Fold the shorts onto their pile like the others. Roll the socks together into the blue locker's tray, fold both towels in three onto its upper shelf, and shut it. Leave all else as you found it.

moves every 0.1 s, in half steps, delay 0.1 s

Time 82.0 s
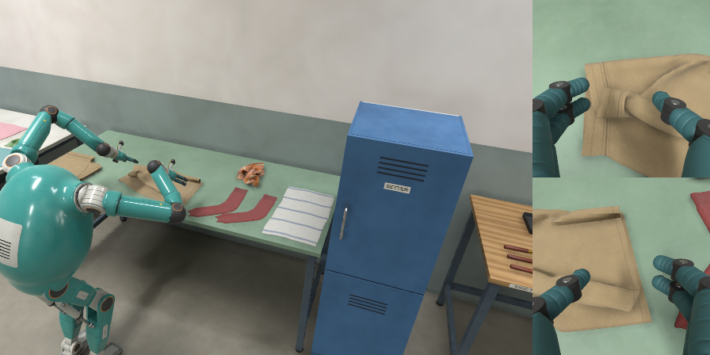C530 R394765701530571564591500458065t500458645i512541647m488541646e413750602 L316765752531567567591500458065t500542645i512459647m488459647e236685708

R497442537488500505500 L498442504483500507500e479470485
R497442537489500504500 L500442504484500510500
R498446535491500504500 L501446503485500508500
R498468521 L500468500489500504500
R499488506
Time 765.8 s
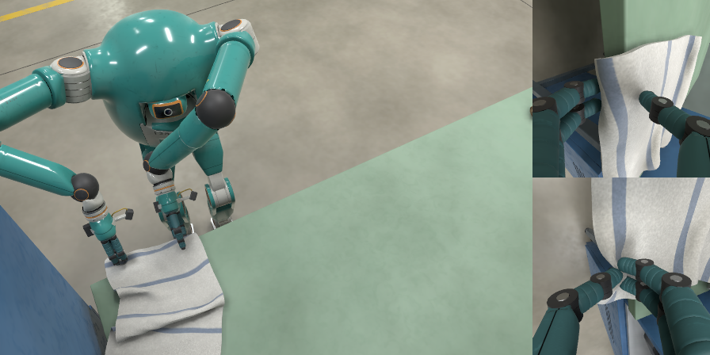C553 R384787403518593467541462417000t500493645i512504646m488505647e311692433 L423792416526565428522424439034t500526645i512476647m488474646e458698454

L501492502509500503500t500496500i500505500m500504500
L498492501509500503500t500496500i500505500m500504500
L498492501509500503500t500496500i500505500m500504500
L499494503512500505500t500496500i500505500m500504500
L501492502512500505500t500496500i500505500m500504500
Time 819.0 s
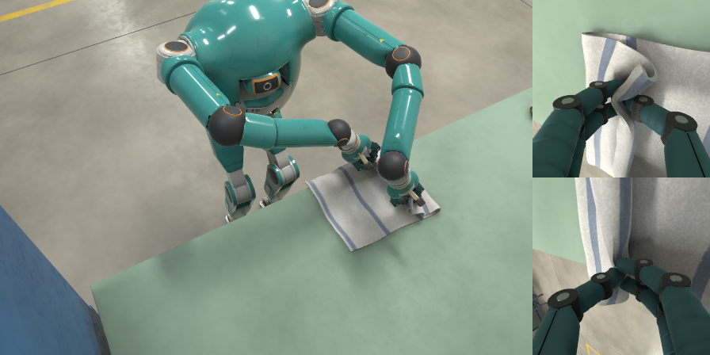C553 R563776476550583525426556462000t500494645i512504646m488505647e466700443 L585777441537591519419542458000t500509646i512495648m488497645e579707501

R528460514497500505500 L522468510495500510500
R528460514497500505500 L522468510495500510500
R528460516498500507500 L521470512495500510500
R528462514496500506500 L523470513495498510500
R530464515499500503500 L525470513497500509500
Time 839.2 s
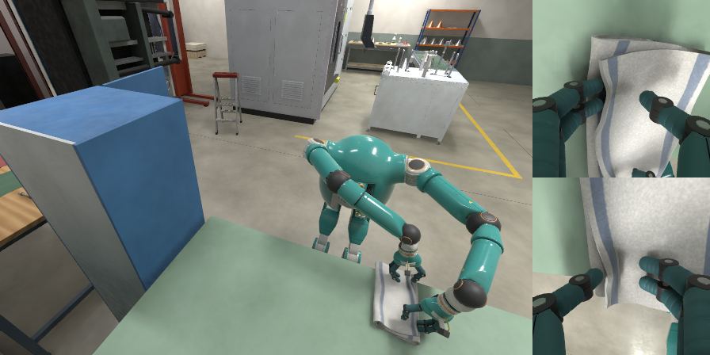C535 R642719390527596489411529535037t500472645i512526646m488526646e573641444 L629720349474596510411472536037t500527645i512474647m488474647e692654401

R515500495496500490500 L515502491498500490500
R515500495498500490500 L514504493495500491500
R515500495498500490500 L514502493495500491500
R518500494496500490500 L515500491497500492500
R516500494495500491500 L515502491497500492500
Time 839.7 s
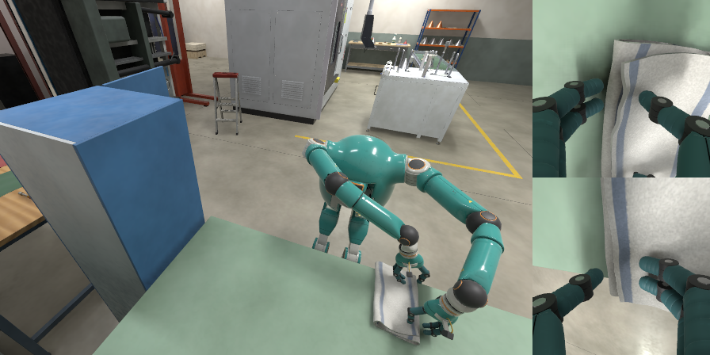C535 R647719388536592486414538534037t500472645i512526646m488526646e571643443 L633720347482598507409480536036t500527645i512474647m488474647e691653401

R514500493495500491500 L515502491498500490500
R515498495496500490500 L514500493498500490500
R510490498498500490500 L513492495496500494500
R507482499497500492500 L514482497497500497500
R507478499496500494500 L513476499499500497500
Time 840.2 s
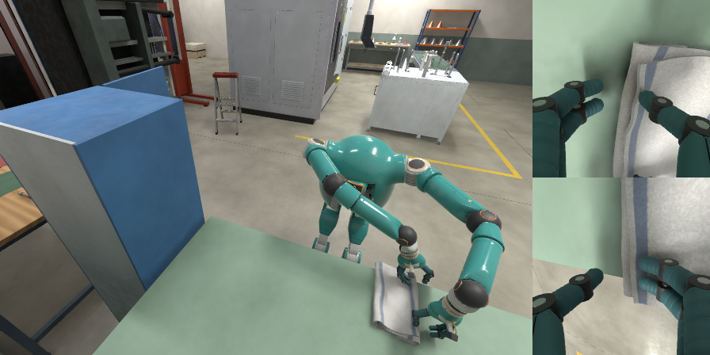C535 R650717387543589483417546533037t500472645i512526646m488526646e569644443 L637719346488599505408487537036t500527645i512474647m488474647e691651401

R506478500498500495500 L511476500499500497500
R504480500498500495500 L510478498499500497500
R502478501 L512476498499500497500
R488472512499502502500 L505466509494500498500e517474505
R473464523499502508500 L498456521491500501500e530464511
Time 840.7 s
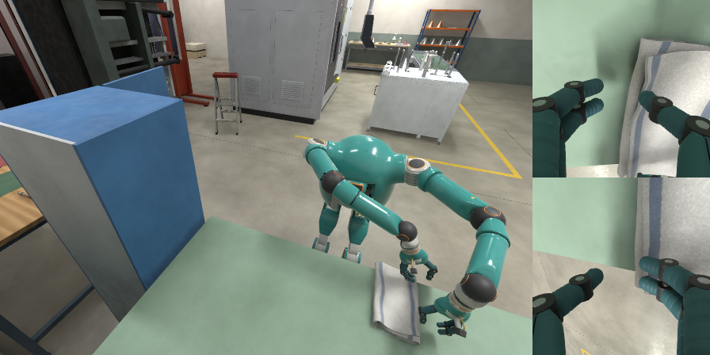C535 R650710388545588482419548532037t500472645i512526646m488526646e566639443 L639711346490599502408490537036t500527645i512474647m488474647e694647402

R463460530497502512500 L495452528488500502500
R463460530498502514500 L495452528488498502500
R463462530498502514500 L494454526490498502500
R463462530498500514500e482440516 L494454524490500504500
R463462530499500513500e484442522 L494454526488500502500e520484510
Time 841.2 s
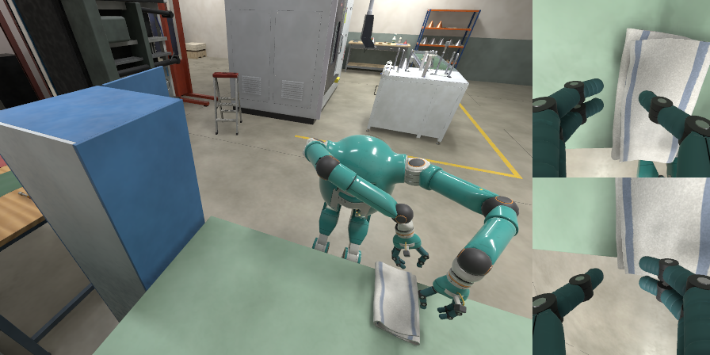C535 R638698397532592478413538532037t500472645i512526646m488526646e560622447 L638697353487599490408492537036t500527645i512474647m488474647e703639406

R467464527499502513500 L494456526488500502500e522478514
R478480517 L498476516
hold
hold
hold
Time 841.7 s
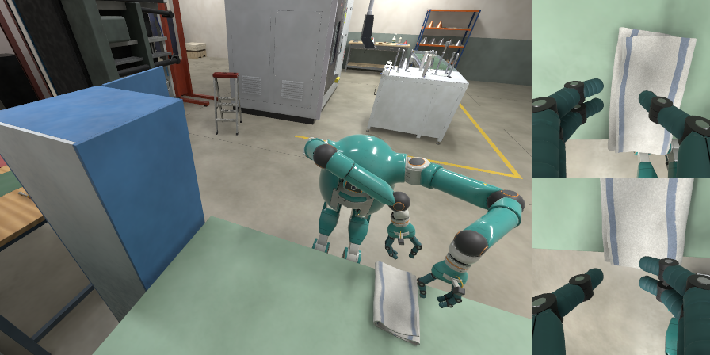C535 R634695400528593478412534533037t500472645i512526646m488526646e558615450 L637692356487598486408493538036t500527645i512474647m488474647e706636408

hold
B499502500
B497506500
B495511500
B493515500
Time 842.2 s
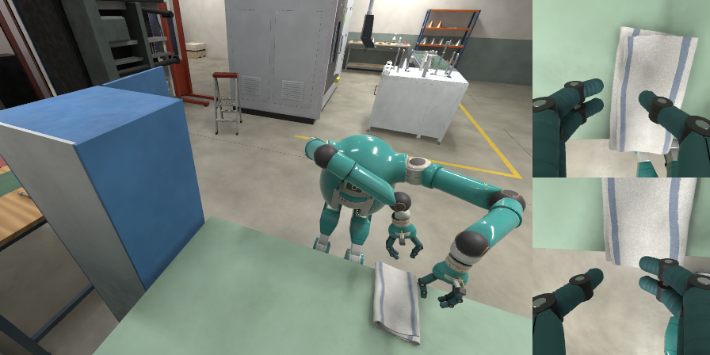C535 R637695400528593478412534533037t500472645i512526646m488526646e560616450 L639692356487598487408493538036t500527645i512474647m488474647e709636408

B491520500
B490523500
B488526500
B487530500
B486532500
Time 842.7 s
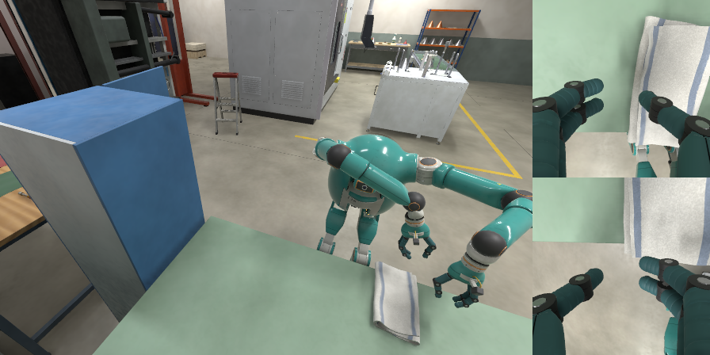C535 R653695401528593478412534533037t500472645i512526646m488526646e575616451 L656692357487598487408493538036t500527645i512474647m488474647e723636408

B484534500
B483536500
B483537499
B483538499
B483538500
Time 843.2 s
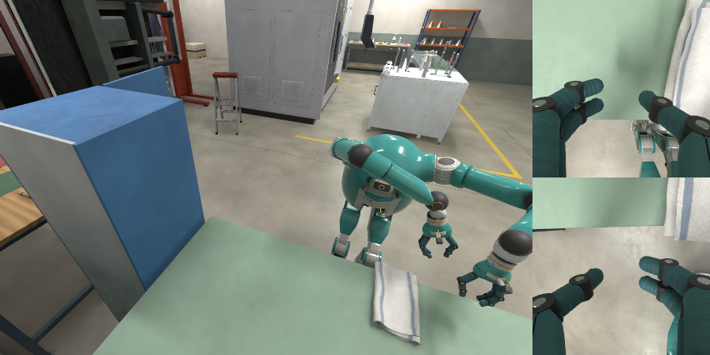C535 R673695401528593478412534533037t500472645i512526646m488526646e596615452 L675692358487598487408493538036t500527645i512474647m488474647e745636409

B484537500
B484536500
B484534500
B485532500
B487529500
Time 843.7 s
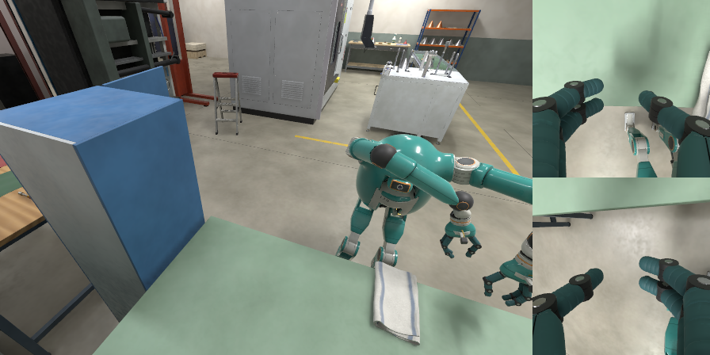C535 R696695402528593478412534533037t500472645i512526646m488526646e617616452 L698692359487598487408493538036t500527645i512474647m488474647e766636410

B488527500
B489524500
B491520500
B493516500
B495511500
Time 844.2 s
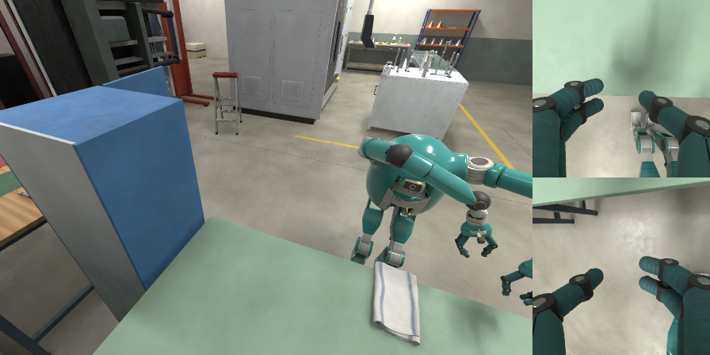C535 R708695403528593478412534533037t500472645i512526646m488526646e631615453 L710692359487598487408493538036t500527645i512474647m488474647e779636410

B497507500
hold
hold
hold
hold
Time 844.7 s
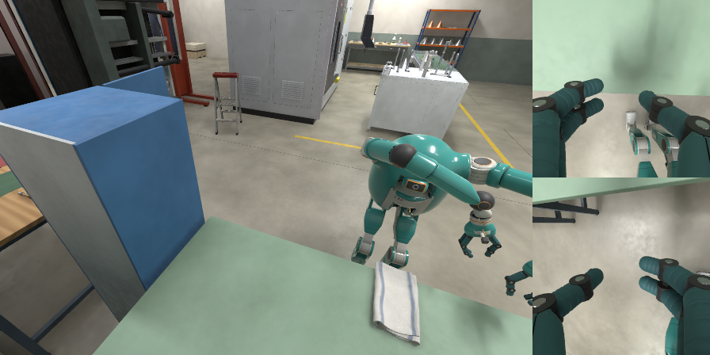C535 R709695403528593478412534533037t500472645i512526646m488526646e633615453 L712692359487598487408493538036t500527645i512474647m488474647e781636410

hold
hold
R486506503496492509500t500498500i500502500m500502500 L494498504497500501500
R469514507494482519500 L489496511
R464516509493480523500 L488494512496500500500
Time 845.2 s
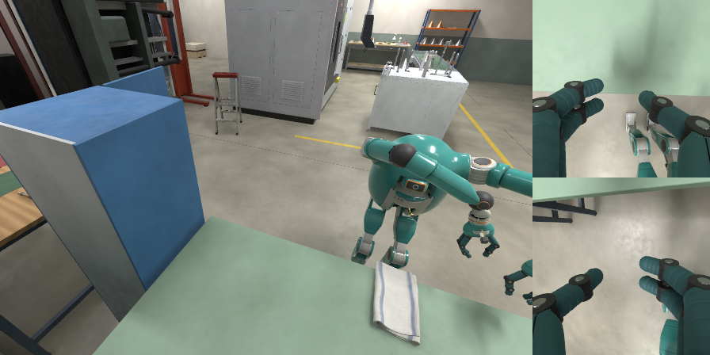C535 R706696403523595477408529527039t500471645i512527646m488528646e632615453 L711692360486598485408493538036t500527645i512474647m488474647e781635410

R466516509492480525500 L488494512495500502500
R464516509492480525500 L486494512
R466516509493480523500 L486494512497500503500
R465516507493480523500 L486494512495500502500
R466516509492480525500 L488494512496500500500
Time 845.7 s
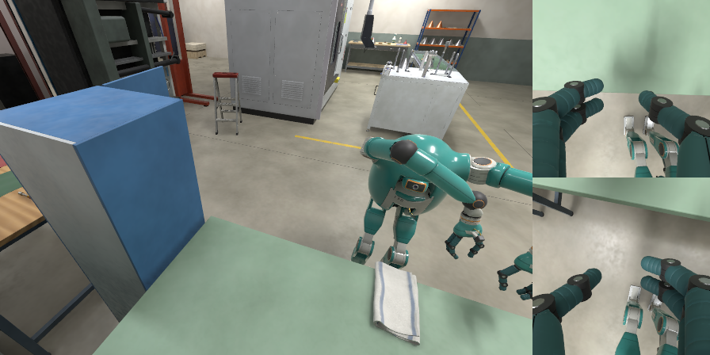C535 R695701405505596472400507505041t500471645i512528646m488528646e633612455 L707690364485597481408493538036t500527645i512474647m488474647e782635411

R466516509492480525500 L488494512496500500500
R466516509493480523500 L486494512497500503500
R464518509493480523500 L486494512497500503500
R464518509492480525500 L488494512496500500500
R466516509492480525500e518484508 L488494512496500500500
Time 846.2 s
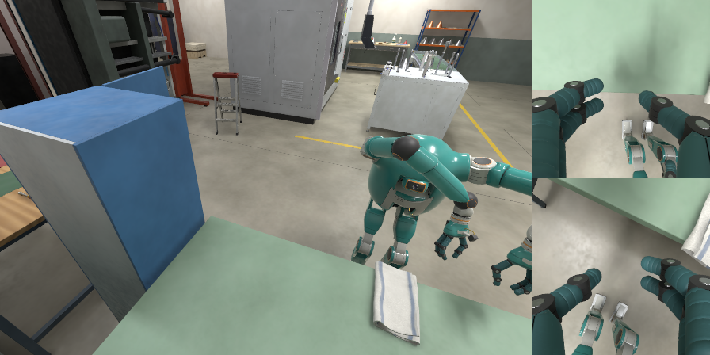C535 R685706408490593464402484486041t500471645i512528646m488528646e635608456 L703688367484596477408494539036t500527645i512474647m488474647e782634411

R466516509493480523500 L488496512497500503500
R464516509493480523500 L486496512497500503500
R464518509493480523500 L486494512495500502500
R464520509493480523500 L486494512
R466522509492480525500 L488494512496500500500
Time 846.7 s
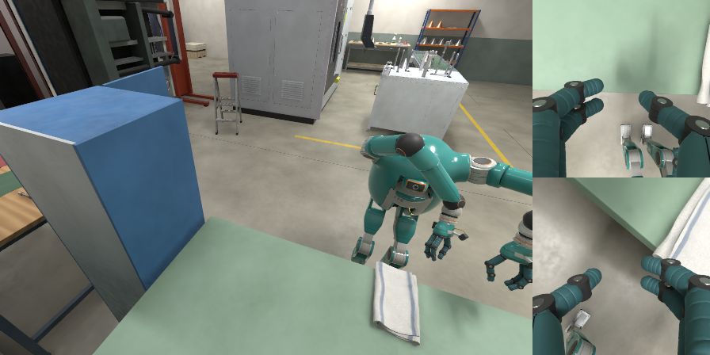C535 R675710410479586454413463469041t500471645i512528646m488528646e638606458 L700687370482595474408493539036t500527645i512474647m488474647e782633411

R466524509492480525500 L486494512495500502500
R464524509493480523500e507510494 L486494512
R462522508493482523500e494520489 L486494512497500501500
R462524508492482525500 L486494512495500502500
R466524509492480525500 L488494512495500502500
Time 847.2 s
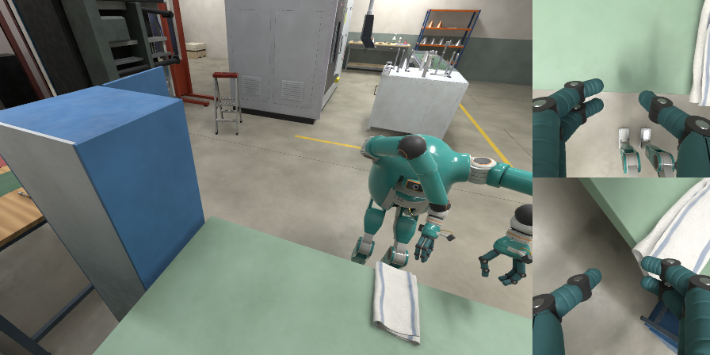C535 R664717412470577443430442458041t500471645i512528646m488528646e641609456 L696685373480593469408493539036t500527645i512474647m488474647e781633411

R465524511493480523500 L491494511
R463524511493480523500 L488496512497500501500
R462522508493480523500 L486496512495500502500
R462524508492480525500 L486494512495500502500
R464522509492480525500 L486494512495500502500
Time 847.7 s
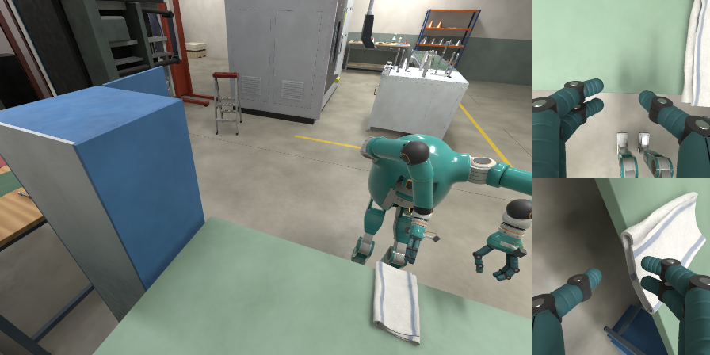C535 R654723414467565432454426451041t500471645i512528646m488528646e645614453 L693684376479592466408494539036t500527645i512474647m488474647e779632410

R463524511493480523500 L486494512
R463524511493480523500 L488494512497500501500
R462524508492480525500 L488496512496500500500
R466522509493482523500 L489496511495500502500e494490500
R478512506495488513500 L493496506
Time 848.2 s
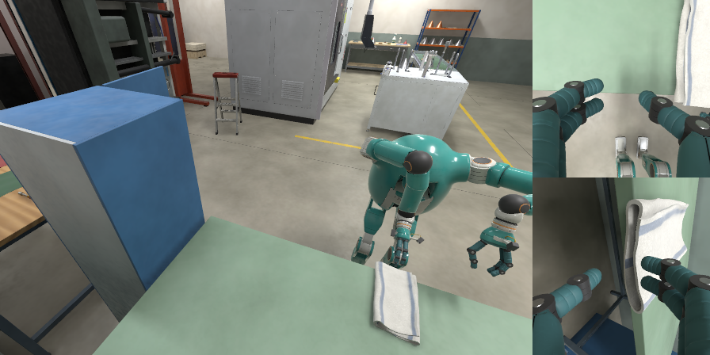C535 R645728417468554422478416451041t500471645i512528646m488528646e649624450 L690683379478590462408494539036t500527645i512474647m488474647e778631410

R493504501 L497498501
hold
hold
R499500493t500495500i500505500m500505500
R495500487499500502500t500491500i500509500m500509500
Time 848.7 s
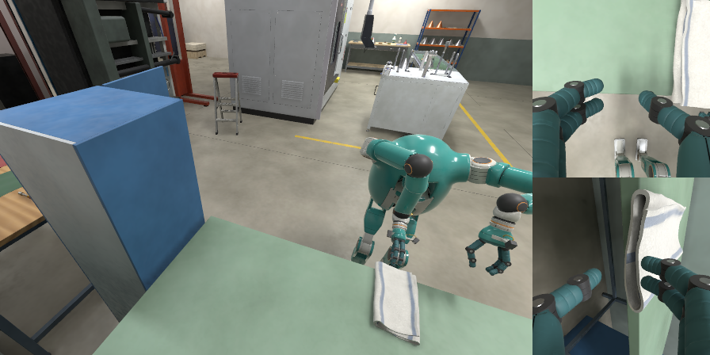C535 R644729416469553421480415451042t500470645i512529646m488529646e649625450 L689682379478590462408494539036t500527645i512474647m488474647e777631410

R492502484
R492502482497500501500e486506496
R492500482e476506496
R492502484497502501500e472510495
R492500482e476510496
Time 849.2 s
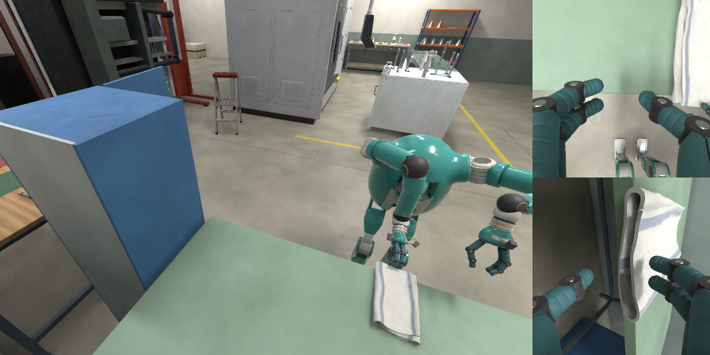C535 R642729411467551420481414453058t500462645i512537646m488537646e645626449 L689682379478590462408494539036t500527645i512474647m488474647e777630410

R494506484499500502500e474512495
R491498479e475504498
R490500478e470504498
R490500476e472502499
R489496476e476502501
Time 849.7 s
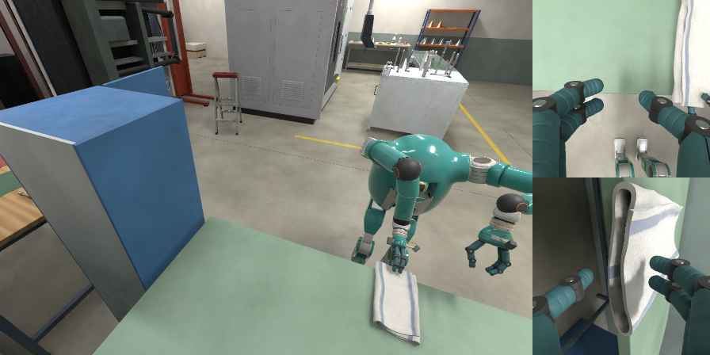C535 R640729405467550420482413454058t500462645i512537646m488537646e638628448 L689682379478590462408494539036t500527645i512474647m488474647e777630410

R490500476e474506500
R490502478e474506500
R495500487e480502500
R498498495e491500501
hold
